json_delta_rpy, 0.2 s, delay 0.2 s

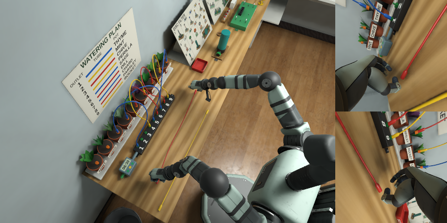R 658 -326 43, 10 -32 -94, 96 28 0, 11, tips 15 23 90, 14 56 92, 5 37 62, -9 34 55. L 516 258 42, -9 32 -94, -96 -28 0, 11, tips 15 -22 91, 14 -56 92, 5 -36 62, -8 -34 56. Base. Camera 341 393 1151, 29 -38 -88, -81 -59 -1

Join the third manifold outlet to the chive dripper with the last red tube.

{"right": {"position": {"x": 0.5, "y": -1.5, "z": -8.0}, "rotation": {"roll": 0.0, "pitch": 0.0, "yaw": -0.2}, "grip": 0.14}, "left": {"position": {"x": 0.4, "y": 0.4, "z": -7.6}, "rotation": {"roll": 0.0, "pitch": 0.0, "yaw": 0.2}}}
